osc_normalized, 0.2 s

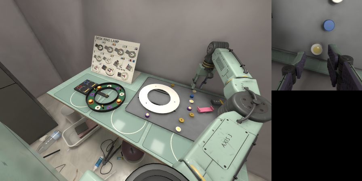R 893 -74 70, -1 0 -100, -28 96 0, 38. Base. Head 28 43. Camera 229 39 520, 64 35 -68, 47 -88 0

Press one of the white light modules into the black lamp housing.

[0.001, -0.003, -0.002, 0.000, 0.000, 0.000, 0.37, 0.000, 0.000, 0.000, 0.000, 0.000]
